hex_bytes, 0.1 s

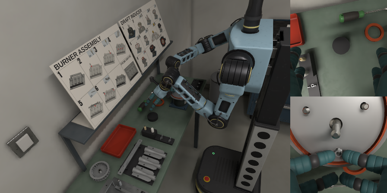R 74 790 1024, -7 100 4, -51 0 -86, 8, tips 19 -12 109, 19 12 109, -19 9 108, -19 -8 108. L -29 691 835, -38 87 33, 65 0 76, 112, tips 19 66 131, 19 -66 131, -19 -66 131, -19 66 132. Base. Camera 876, -8 62 78, 99 13 0

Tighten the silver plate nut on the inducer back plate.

8048357FF7CA80355AF1B800800800800800800800800800800800800800800800800800800000800800800800800800800800800800800800800800800
